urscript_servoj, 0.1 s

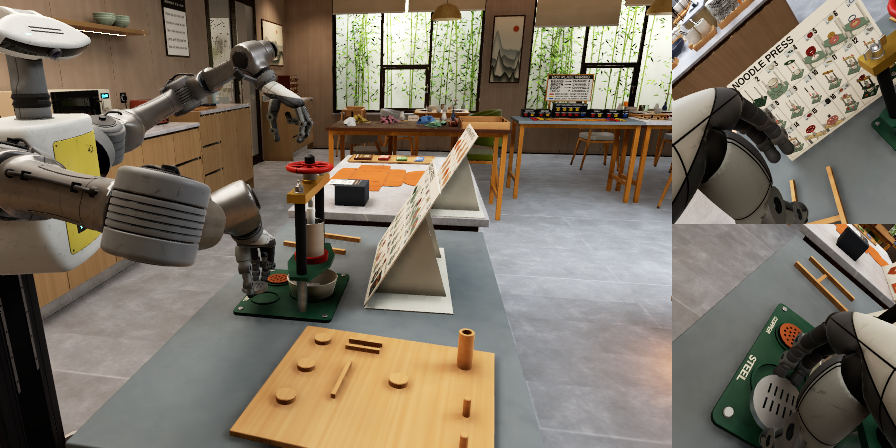R joints 75 62 -90 140 52 -41 36, 459 -54 65, 0 1 -100, 32 95 1, 49, tips 13 17 134, 26 82 136, 7 82 135, -11 47 60. L joints 76 89 -46 106 -84 74 -160, 554 303 332, 0 0 -100, -94 34 0, 49, tips 13 -18 134, 25 -83 136, 7 -84 135, -11 -43 71. Torso joints 596. Base. Camera 508 -1041 492, 12 95 -29, 99 -13 -1
servoj([1.3170, 1.0858, -1.5695, 2.4479, 0.9026, -0.7154, 0.6335]) # right
rq_move(134) # right
set_thumb([0.013, 0.017, 0.134]) # right
set_index([0.026, 0.082, 0.136]) # right
set_middle([0.007, 0.082, 0.135]) # right
set_ring([-0.011, 0.047, 0.060]) # right
servoj([1.3186, 1.5535, -0.8106, 1.8476, -1.4585, 1.2993, -2.7997]) # left
rq_move(135) # left
set_thumb([0.013, -0.018, 0.134]) # left
set_index([0.025, -0.083, 0.136]) # left
set_middle([0.007, -0.084, 0.135]) # left
set_ring([-0.011, -0.043, 0.071]) # left
set_torso([0.596])
set_base([0.000, 0.000, 0.0000])

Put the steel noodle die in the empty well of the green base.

servoj([1.3338, 0.9736, -1.5615, 2.3739, 0.8855, -0.7380, 0.6795]) # right
rq_move(170) # right
set_thumb([0.012, 0.029, 0.133]) # right
set_index([0.025, 0.075, 0.135]) # right
set_middle([0.006, 0.077, 0.134]) # right
servoj([1.3187, 1.5542, -0.8098, 1.8485, -1.4574, 1.2987, -2.7990]) # left
rq_move(136) # left
set_middle([0.007, -0.084, 0.136]) # left
set_ring([-0.011, -0.044, 0.070]) # left
set_base([0.000, 0.000, 0.0001])
